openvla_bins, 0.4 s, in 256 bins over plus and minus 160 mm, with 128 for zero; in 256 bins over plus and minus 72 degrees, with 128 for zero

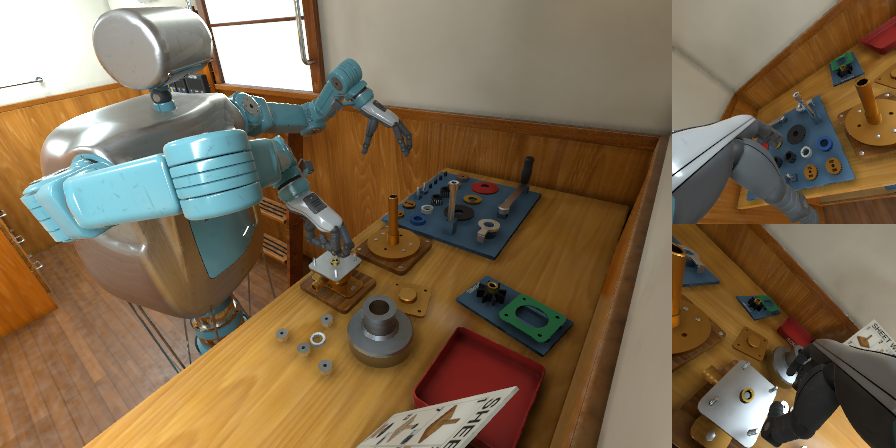R -14 61 720, 9 84 54, 75 30 -59, 28, tips 16 17 107, 16 77 108, 6 44 74. L 137 -204 960, 9 84 54, -95 -9 31, 96, tips 15 12 123, 21 -106 124, 4 -106 125. Base. Camera 1397, -9 -84 -54

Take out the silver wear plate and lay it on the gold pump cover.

133 124 147 128 128 128 75 128 128 128 128 128 128 128 128 128 128 128 128 128 128 128 255 128 128 128 128 128 128 128 128 128 128 128 128
